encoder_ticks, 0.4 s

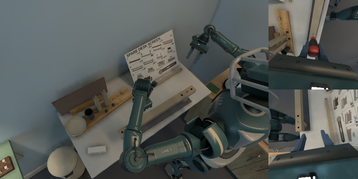R joints 53 40 -36 86 -84 102 126, 480 -187 246, -17 59 -79, 98 9 -15, 52. L joints 138 73 -124 122 -73 93 133, 354 318 327, 1 0 -100, -100 5 -1, 28. Torso joints 482. Base. Camera 22 588 1220, 42 -29 -86, -56 -83 0
2650,2501,1641,3027,1096,3209,3479,52,3617,2875,637,3438,1221,3109,3562,28,482,0,0,2048

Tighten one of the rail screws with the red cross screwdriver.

2650,2501,1641,3026,1096,3209,3478,52,3614,2995,631,3366,1133,3184,3684,0,482,0,0,2048
